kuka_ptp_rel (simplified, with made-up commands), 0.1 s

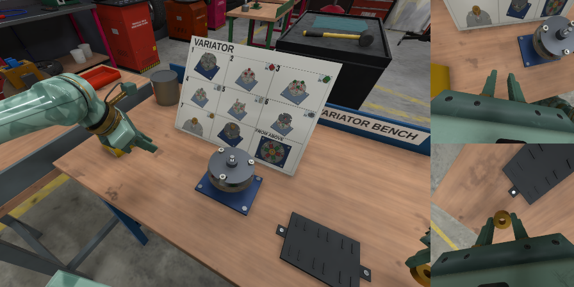R joints 76 89 -85 139 -129 99 -114, 278 -350 101, -1 1 -100, 71 70 0, 36. L joints 48 74 -44 130 99 -81 -146, 419 270 158, 39 -32 -86, -64 -77 -1, 24. Torso joints 415. Base. Camera 120 18 519, 68 16 -72, 23 -97 0

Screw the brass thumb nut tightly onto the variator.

R: PTP_REL {A1 2.94, A2 -5.22, A3 0.05, A4 -0.61, A5 0.78, A6 3.26, A7 -0.87}
R: GRIP(29.8)
L: GRIP(24.7)
